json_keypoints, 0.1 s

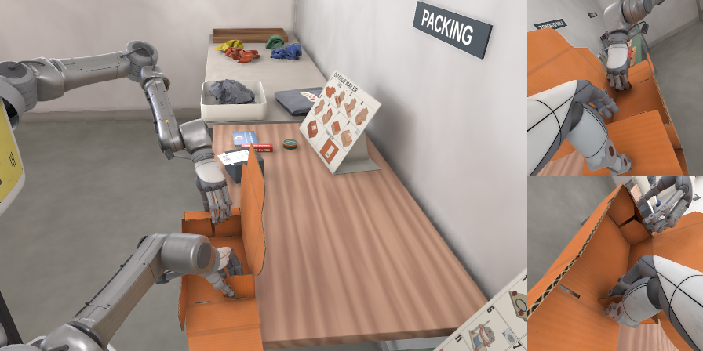R 624 -112 26, 39 -8 -92, 13 99 -3, 0, tips 17 42 133, 25 55 135, 7 56 133, -11 57 130. L 575 113 91, 5 -21 -98, -40 89 -21, 74, tips 11 -3 133, 25 -93 135, 6 -93 135, -11 -94 131. Base. Camera 635 -819 756, 8 86 -51, 100 -8 1
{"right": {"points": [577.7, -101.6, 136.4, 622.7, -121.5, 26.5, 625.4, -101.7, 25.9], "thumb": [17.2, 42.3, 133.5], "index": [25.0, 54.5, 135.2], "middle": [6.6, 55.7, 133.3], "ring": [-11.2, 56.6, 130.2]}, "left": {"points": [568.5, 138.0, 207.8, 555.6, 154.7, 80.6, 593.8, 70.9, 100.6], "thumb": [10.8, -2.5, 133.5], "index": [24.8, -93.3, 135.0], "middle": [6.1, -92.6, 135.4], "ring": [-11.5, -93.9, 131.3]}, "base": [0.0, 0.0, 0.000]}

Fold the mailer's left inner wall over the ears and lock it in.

{"right": {"points": [581.8, -102.8, 131.6, 626.7, -122.3, 21.6, 629.4, -102.4, 21.0], "thumb": [23.3, 85.3, 109.5], "index": [18.7, 31.0, 122.3], "middle": [5.7, 46.3, 128.5], "ring": [-11.1, 52.9, 128.5]}, "left": {"points": [573.0, 137.5, 204.2, 564.8, 143.8, 79.0, 594.9, 77.5, 95.9], "thumb": [13.8, -18.5, 133.5], "index": [24.7, -93.2, 134.8], "middle": [6.1, -92.8, 135.4], "ring": [-11.5, -93.8, 131.3]}, "base": [0.0, 0.2, 0.000]}
